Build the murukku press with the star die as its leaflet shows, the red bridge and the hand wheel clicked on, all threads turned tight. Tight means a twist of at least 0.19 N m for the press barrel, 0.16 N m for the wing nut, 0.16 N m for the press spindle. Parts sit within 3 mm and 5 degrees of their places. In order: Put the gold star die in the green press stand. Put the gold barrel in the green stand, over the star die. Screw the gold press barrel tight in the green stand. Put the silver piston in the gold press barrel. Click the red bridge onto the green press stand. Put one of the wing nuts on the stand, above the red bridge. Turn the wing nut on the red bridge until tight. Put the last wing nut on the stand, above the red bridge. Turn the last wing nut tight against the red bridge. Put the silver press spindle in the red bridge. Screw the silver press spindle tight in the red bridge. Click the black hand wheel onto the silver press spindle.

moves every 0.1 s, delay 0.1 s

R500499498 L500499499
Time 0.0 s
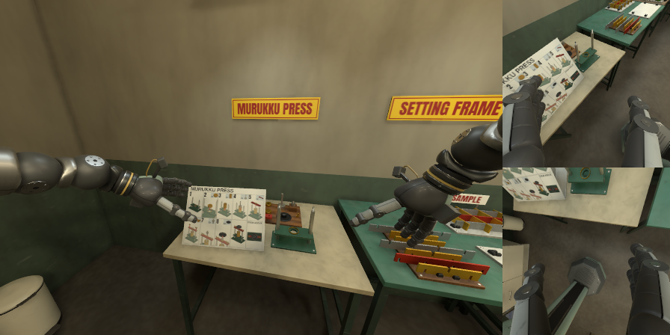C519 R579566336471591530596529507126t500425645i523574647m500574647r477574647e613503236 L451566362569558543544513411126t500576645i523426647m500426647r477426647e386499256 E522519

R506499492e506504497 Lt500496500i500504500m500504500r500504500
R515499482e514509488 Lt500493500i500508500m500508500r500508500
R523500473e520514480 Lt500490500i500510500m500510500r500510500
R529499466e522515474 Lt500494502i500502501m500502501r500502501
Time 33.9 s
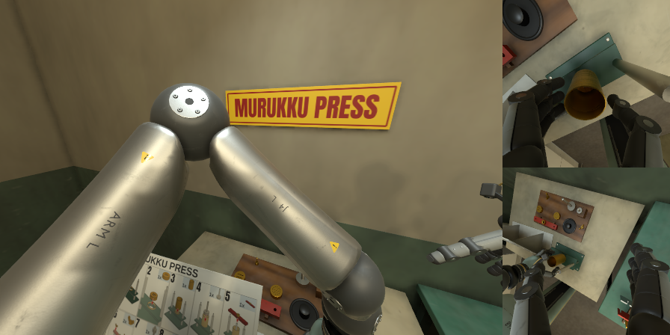C519 R601566310471591530596529507126t500425645i523574647m500574647r477574647e627515214 L536626294500600500560500420066t500542645i523459647m500458647r477459647e478504310 E522519

L499499500500443500500e498510511
L499500500499442500500
L499500501499443500500e499511510
L499500501499443501500
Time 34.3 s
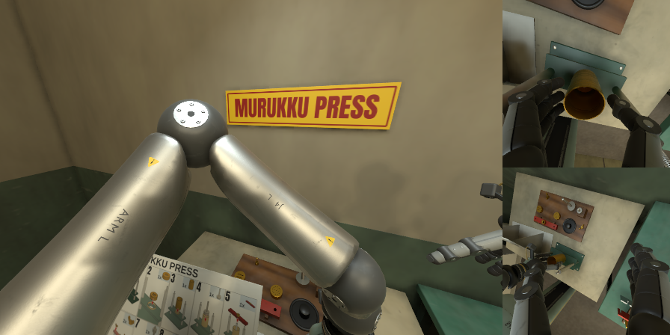C519 R601566310471591530596529507126t500425645i523574647m500574647r477574647e627515214 L536626295500600500600500493066t500542645i523459647m500458647r477459647e477509315 E522519

L498499500500443501500
L498499500500443500500e498511509
L498499500500443500500
L498499500500443500500
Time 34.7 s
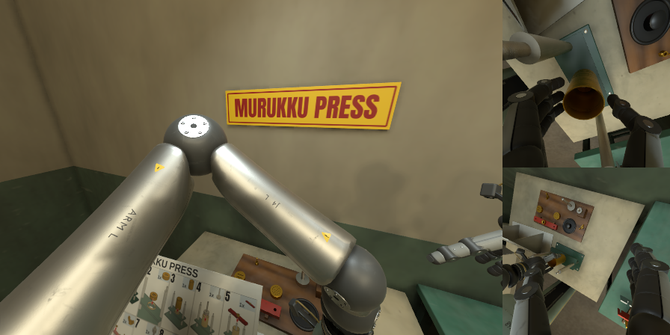C519 R601566310471591530596529507126t500425645i523574647m500574647r477574647e627515214 L536626295500600500571500570066t500542645i523459647m500458647r477459647e476513319 E522519

L498500500499444500500e498511509
L498500500499443500500
L497499499500443501500
L497499499500442501500e500511507
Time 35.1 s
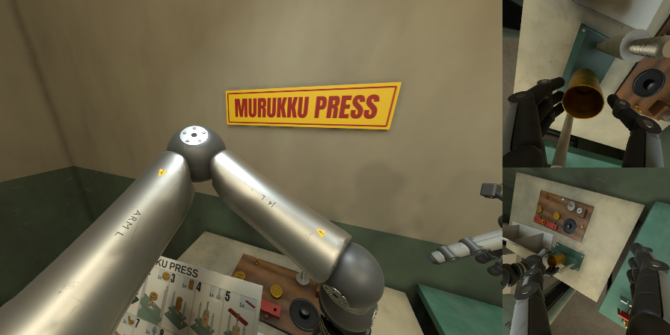C519 R601566310471591530596529507126t500425645i523574647m500574647r477574647e627515214 L535626295500600500494500600066t500542645i523459647m500458647r477459647e475518323 E522519

L498499499500442500500
L498500499499443500500t500498500i500502500m500502500r500502500e499511507
L498500499499444500500t500495500i500505500m500505500r500505500
L498499498500443500500t500491500i500508500m500508500r500509500
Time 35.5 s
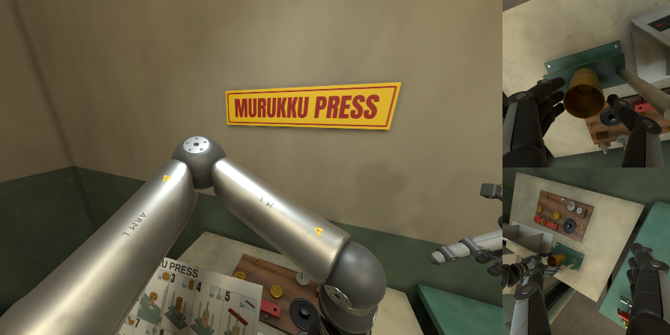C519 R601566310471591530596529507126t500425645i523574647m500574647r477574647e627515214 L535626295500600500421500561065t500542645i523459647m500459647r477459647e474523326 E522519

L497500498500443501500t500495500i500505500m500506500r500505500e501510504
L498499498500447500500t500495500i500505500m500500499r500505500
L498499499500467500500t500495499m500503499
L499499499500493500500t500484497i500508499m500509499r500508499
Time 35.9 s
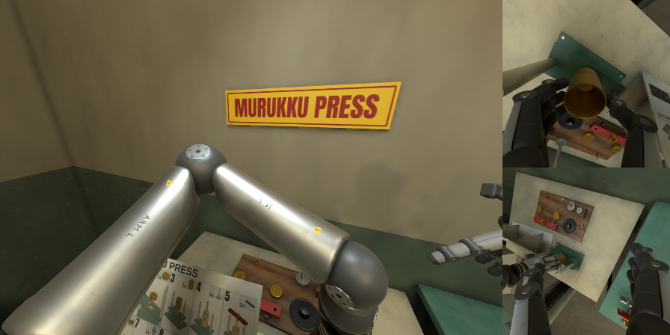C519 R601566310471591530596529507126t500425645i523574647m500574647r477574647e627515214 L535626295500600500401500483056t500536645i523466647m500462647r477466647e474527328 E522519

L499500500500523499500t500474492i500513497m500517498r500513497
L499499500500545499500t500471490i500514496m500519497r500513496e499491496
L500499501500555500500t500470489i500516496m500522496r500512497
L500499500501558500500t500471490m500523496
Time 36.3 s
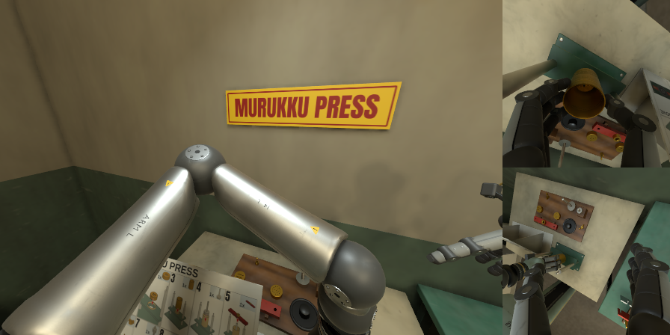C519 R601566310471591530596529507126t500425645i523574647m500574647r477574647e627515214 L535626295500600500400500507052t500532644i523469647m500462646r477472646e474526327 E522519

L500499500501559499500e501488493
L499499500500560499500
L499499500501559500500
L499499500501558500500e503488492
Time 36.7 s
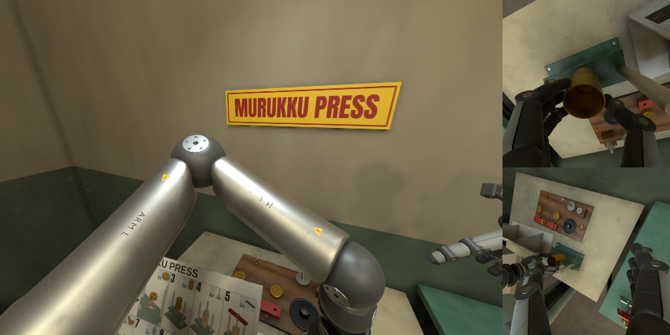C519 R601566310471591530596529507126t500425645i523574647m500574647r477574647e627515214 L535626295500600500442501582052t500532644i523469646m500462646r477473646e474521325 E522519

L499499500501558500500
L499499500501558500500
L499499500501558500500e503489491
L498499500501560499500
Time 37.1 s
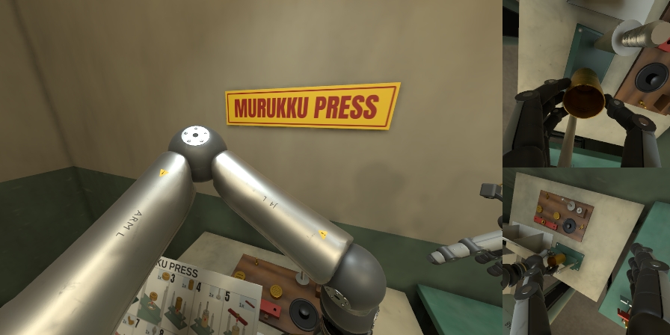C519 R601566310471591530596529507126t500425645i523574647m500574647r477574647e627515214 L536626295500600500524500597052t500532644i523469646m500462646r477473646e475517322 E522519

L498499500501559499500e502488490
L498499500501558500500
L498499500501559500500
L498499501501559499500e502488488
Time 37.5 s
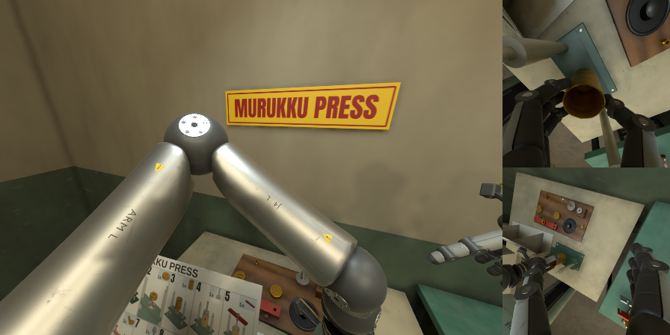C519 R601566310471591530596529507126t500425645i523574647m500574647r477574647e626515214 L536626294500600499590501543052t500532644i523469646m500462646r477473646e477512317 E522519

L498499501501559498500
L498499501501559499500
L498499501501559499500e503489488
L499499502500559499500
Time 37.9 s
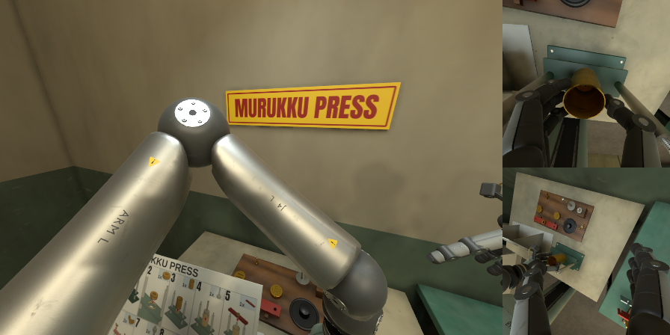C519 R601566310471591530596529507126t500425645i523574647m500574647r477574647e627515214 L536626294499600500591501458052t500532644i523470646m500462646r477473646e478507313 E522519

L499499502500558499500
L499499502500558498500e502490487
L499499501500558498500
L500499501500558499500t500477493i500511497m500517497r500508498
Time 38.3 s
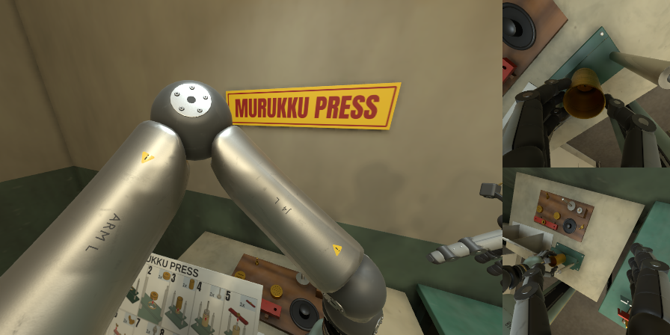C519 R601566310471591530596529507126t500425645i523574647m500574647r477574647e627515214 L535626294499600500525500403052t500533644i523470646m500463646r477473646e480502307 E522519

L500499501500559499500t500492498i500504499m500506499r500503499
L500499501500555499500t500501500i500499500m500499500r500499500
L500499500500535499500
Li500499500m500499500r500498500e502498496
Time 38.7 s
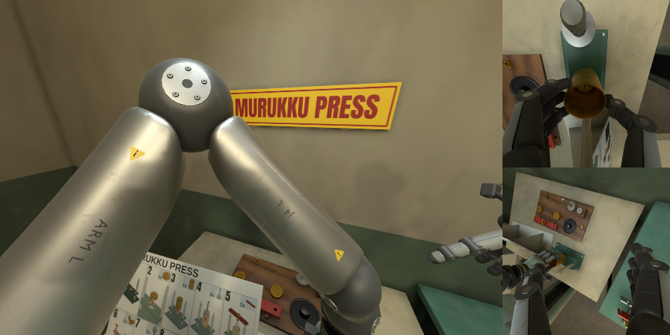C519 R601566310471591530596529507126t500425645i523574647m500574647r477574647e627515214 L535626294499600500444500417054t500535644i523469646m500462646r477473646e481498301 E522519

Lt500499500i500499500m500499500
Lt500501500i500497500m500497500r500497500
Lt500506500i500492500m500493500r500490500
Lt500508500i500491500r500487500
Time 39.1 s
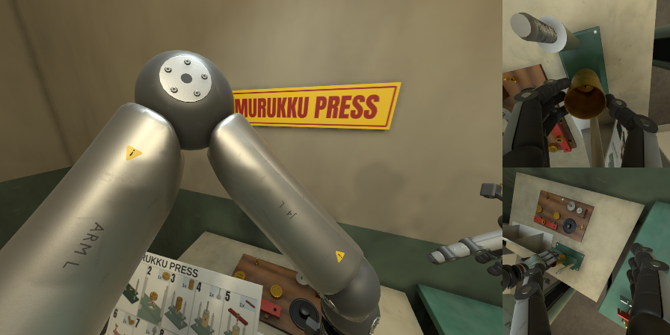C519 R601566310471591530596529507126t500425645i523574647m500574647r477574647e627515214 L535626294500600500435500424058t500536645i523468646m500461646r477470646e481498300 E522519

Lt500507500m500497500r500491500
Lt500503500
L499499499500496500500m500501500
L499499499500476500500m500502500r500500501
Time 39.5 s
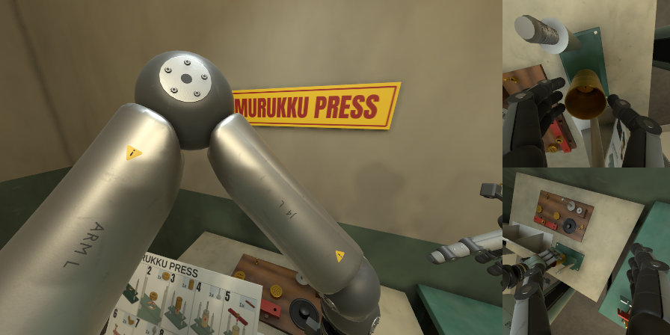C519 R601566310471591530596529507126t500425645i523574647m500574647r477574647e627515214 L535626294500600500435500424069t500543645i523460646m500456647r477459646e481498300 E522519

L499500499500454500500m500503500
L499500500500444500500m500503500e497509514
L500499500499443500500
L500499500499442500500
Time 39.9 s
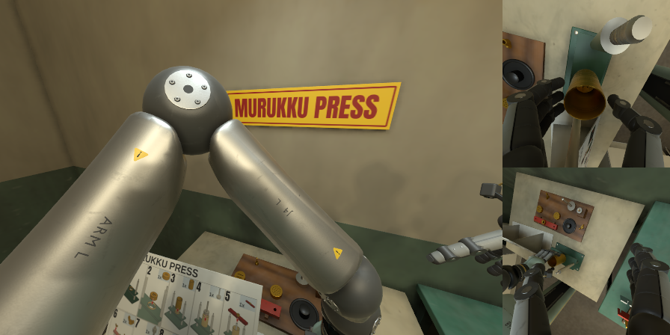C519 R601566310471591530596529507126t500425645i523574647m500574647r477574647e627515214 L535626294500600500487500401067t500543645i523459646m500458647r477459647e480500304 E522519

L500499500500441500500e499510512
L500499500500441500500
L500499500500441500500
L499500500499441501500e499511511
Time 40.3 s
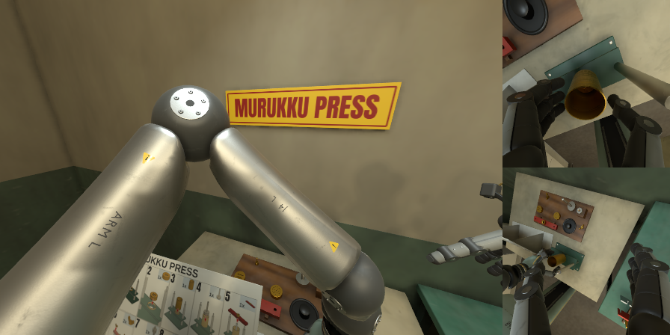C519 R601566310471591530596529507126t500425645i523574647m500574647r477574647e627515214 L536626294500600500567500426066t500543645i523459646m500459647r477459647e478505310 E522519

L499500501499442500500
L500499501500442500500
L499500500500441501500e500511510
L499499500500441501500
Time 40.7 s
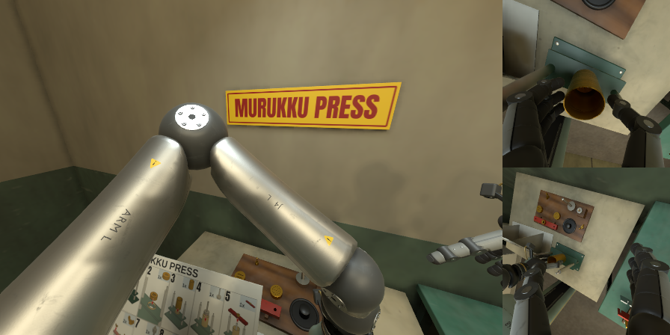C519 R601566310471591530596529507126t500425645i523574647m500574647r477574647e627515214 L536626295500600500600500504066t500543645i523459646m500459647r477459647e477510315 E522519

L498499501500441500500
L498500501500441500500e497512511
L497500501499441500500
L498499500499441500500e498511509
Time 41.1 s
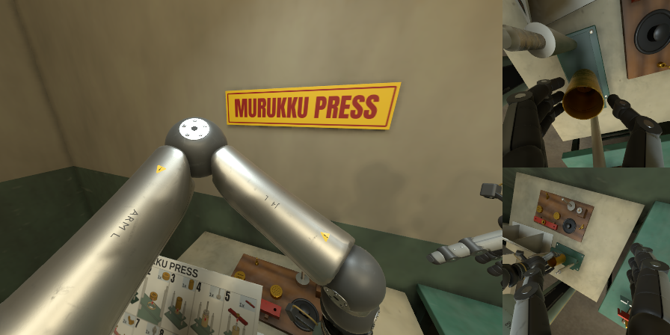C519 R601566310471591530596529507126t500425645i523574647m500574647r477574647e627515214 L536626295500600500561500579066t500543645i523459646m500459647r477459647e476514320 E522519

L498499499500442500500
L498499499500442501500
L497500499499441501500e499512507
L497500500500441500500
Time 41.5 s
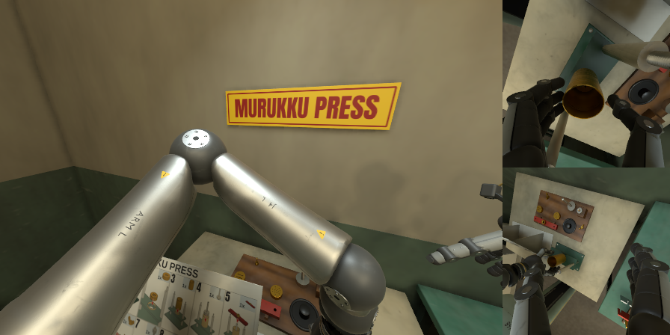C519 R601566310471591530596529507126t500425645i523574647m500574647r477574647e627515214 L535627295500600500479500598066t500543645i523459646m500459647r477459647e475520324 E522519

L497499499500442500500t500498500i500502500m500502500r500502500
L498499498499441500500t500495500i500505500m500505500r500505500e499511506
L499500498499441500500t500491500i500509500m500509500r500508500
L498500498500442501500t500495500i500505500m500505500r500505500
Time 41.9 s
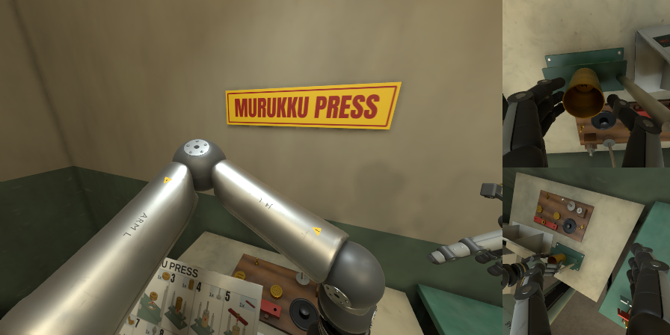C519 R601566310471591530596529507126t500425645i523574647m500574647r477574647e627515214 L535626295500600500411500545063t500541645i523461646m500460647r477461647e474524326 E522519

L497499498500445500500t500495500i500505500m500499500r500505500e501510505
L498499499500467500500t500499500i500500501m500501500r500501500
L499499499500494500500t500489498i500505499m500508499r500506499
L499500500500522500500t500478494i500511498m500515498r500511498
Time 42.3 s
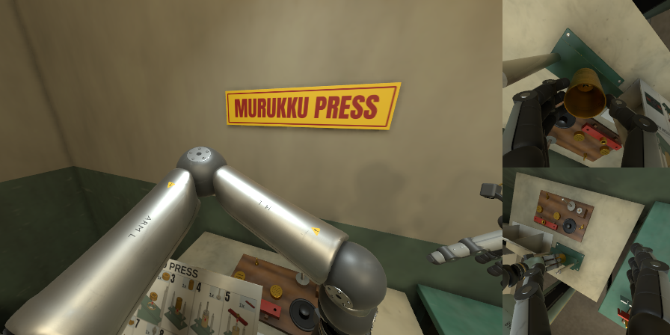C519 R601566310471591530596529507126t500425645i523574647m500574647r477574647e627515214 L535627295500600500403500476056t500536645i523467647m500462647r477467647e475528328 E522519

L499500500500544499500t500471490i500515496m500519496r500515496e499492496
L499499501500556499500i500513497m500520496r500511497
L500499500501559499500t500470490i500516496m500523495r500512497
L500499500501558500500t500471490e502489493
